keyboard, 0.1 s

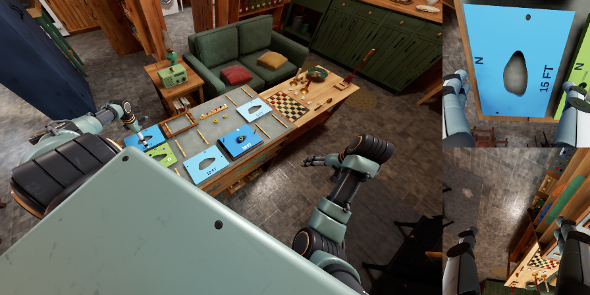R 428 581 242, 8 99 13, -85 0 53, 126, tips 0 -75 146, 12 74 147, -12 74 147. L -464 712 512, 0 100 0, 56 0 -83, 126, tips 0 86 139, 12 -85 140, -12 -85 140. Base. Head 32 58. Camera 757, 0 85 53, 100 0 0

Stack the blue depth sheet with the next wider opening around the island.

L> f4
